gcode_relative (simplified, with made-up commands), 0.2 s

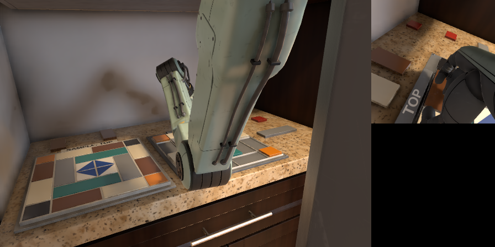R 669 -191 36, 31 2 -95, 3 -100 -1, 31, tips 22 22 130, 22 91 132, 8 52 88, -13 49 78. Base. Camera -129 171 341, 88 -36 -32, -39 -92 -3

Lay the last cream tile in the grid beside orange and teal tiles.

G91 G1 X44.0 Y7.3 Z0.2 A-0.1 B2.4 C0.0 S31.2
